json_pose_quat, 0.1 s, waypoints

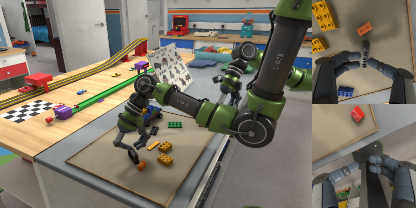R 302 2 118, 0 0 -100, -14 -99 0, 21, tips 0 -19 130, 12 18 131, -12 18 131. L 478 362 49, 0 0 -100, 33 94 0, 13, tips 0 16 128, 12 -15 130, -12 -15 130. Base. Camera -46 802 533, 62 -67 -41, -74 -67 -3
{"right": {"position": [0.302, 0.002, 0.118], "rotation": [0.002, 0.997, -0.071, 0.000], "gripper": 0.021, "thumb": [0.000, -0.019, 0.130], "index": [0.012, 0.018, 0.131], "middle": [-0.012, 0.018, 0.131]}, "left": {"position": [0.478, 0.362, 0.049], "rotation": [0.001, -0.168, -0.986, 0.001], "gripper": 0.013, "thumb": [0.000, 0.016, 0.128], "index": [0.012, -0.015, 0.130], "middle": [-0.012, -0.015, 0.130]}, "base": [0.000, 0.000, 0.000]}

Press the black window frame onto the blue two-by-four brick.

{"right": {"position": [0.303, 0.001, 0.118], "gripper": 0.020, "thumb": [0.000, -0.020, 0.130], "index": [0.012, 0.019, 0.131]}, "left": {"position": [0.478, 0.362, 0.045], "rotation": [0.001, -0.173, -0.985, 0.003], "gripper": 0.014, "thumb": [0.000, 0.016, 0.129], "index": [0.012, -0.015, 0.131]}}
